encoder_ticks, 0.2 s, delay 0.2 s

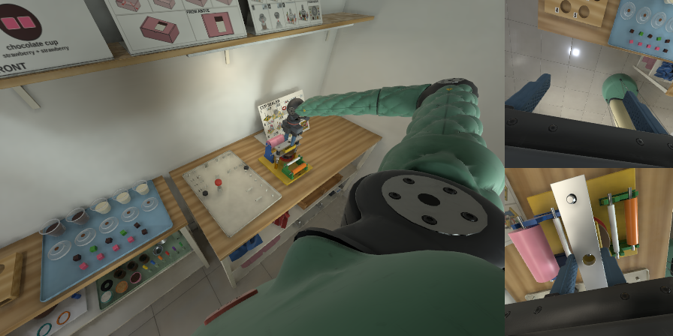R joints 77 84 -100 96 -94 68 -76, 626 -705 191, 0 0 -100, -100 1 0, 36. L joints -7 109 12 104 109 -90 18, 625 634 594, 0 0 -100, 0 -100 0, 110. Torso joints 851. Base. Head -38 47. Camera 123 -49 830, 54 -42 -73, -61 -79 0
2929,3001,911,3143,978,2816,1181,36,1964,3285,2190,3236,3289,1030,2248,110,851,0,0,2048,1620,2582

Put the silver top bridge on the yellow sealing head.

2928,3000,911,3141,979,2816,1181,48,1963,3285,2191,3235,3289,1030,2248,110,851,0,0,2048,1621,2581
